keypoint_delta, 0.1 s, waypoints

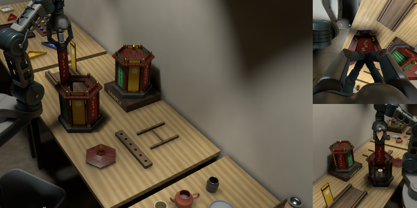R -392 831 1525, 3 100 1, 94 -3 34, 5, tips 0 -11 156, 11 0 157, 0 13 157, -14 0 156. Base. Camera 1269, 5 60 80, 100 -8 0

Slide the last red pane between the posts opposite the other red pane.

R501529501504500501494501497t499520488i468501475m498467475r533501476 B501500500
